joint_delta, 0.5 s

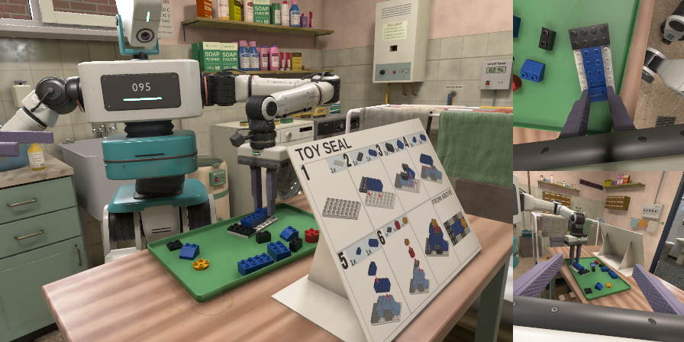R joints 17 48 4 103 -49 80 -60, 424 -192 257, 9 99 -7, 100 -9 0, 128. L joints 84 71 -93 128 -96 85 8, 344 289 35, -1 0 -100, -76 -65 1, 30. Torso joints 332. Base. Camera 1170 96 358, -95 20 -25, 22 98 -4

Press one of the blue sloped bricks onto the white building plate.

R502500499500499500501500 L483503491500480483500471 B500500500
